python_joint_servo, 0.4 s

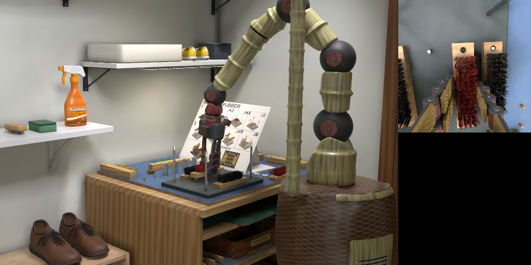R joints -40 -2 34 111 -5 30 -68, 395 292 77, 12 4 -99, 91 39 13, 34. Torso joints 198. Base. Camera -1406 1107 541, 91 -39 -17, -40 -92 1
arm.servo_j([-0.700, -0.026, 0.590, 1.932, -0.092, 0.527, -1.192])
arm.gripper.move(0.034)
torso.move(0.198)
base.move(0.000, 0.000, 0.000)

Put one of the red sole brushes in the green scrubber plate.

arm.servo_j([-0.700, -0.005, 0.610, 1.929, -0.097, 0.487, -1.185])
arm.gripper.move(0.023)
